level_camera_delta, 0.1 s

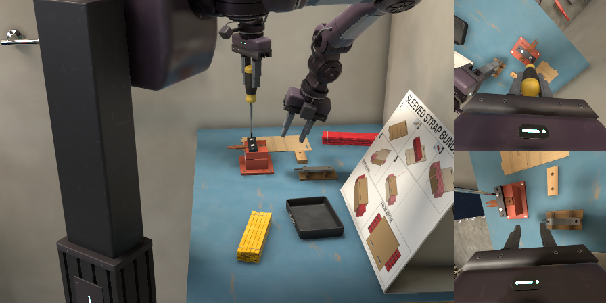R 159 589 1456, -32 92 20, 94 33 1, 40. L 54 468 1539, 0 100 1, -59 -1 81, 29. Base. Camera 707, -1 40 92, 100 2 0

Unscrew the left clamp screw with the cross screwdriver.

R500500500 L500500501499558499471 B500500500
